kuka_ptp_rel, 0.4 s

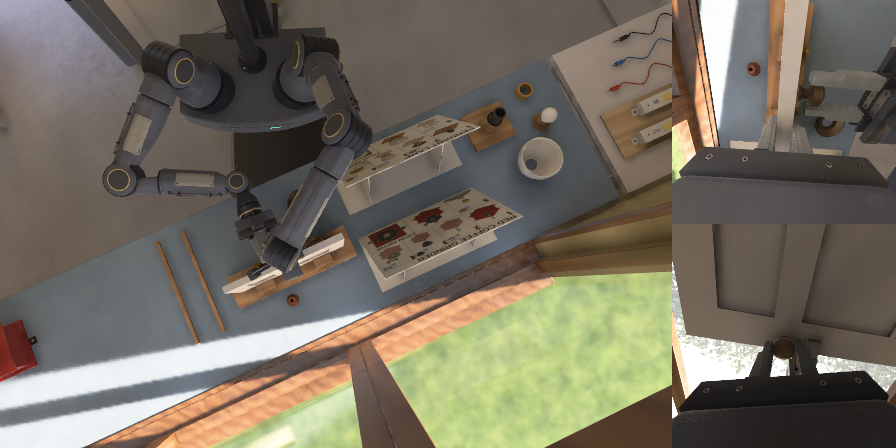R joints 29 92 62 110 -17 -64 81, 591 41 243, 93 37 0, -35 90 -26, 30. L joints 0 57 32 59 135 -80 144, 607 97 242, 1 -2 -100, -93 -37 0, 19. Torso joints 588. Base. Camera 689 227 1520, -14 0 -99, 5 100 0

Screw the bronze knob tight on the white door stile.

R: PTP_REL {A1 0.03, A2 -0.10, A3 0.04, A4 0.21, A5 0.32, A6 -0.11, A7 -0.14}
R: GRIP(40.1)
L: PTP_REL {A1 0.01, A2 -0.02, A3 0.00, A4 0.05, A5 0.00, A6 0.02, A7 0.02}
L: GRIP(0.5)
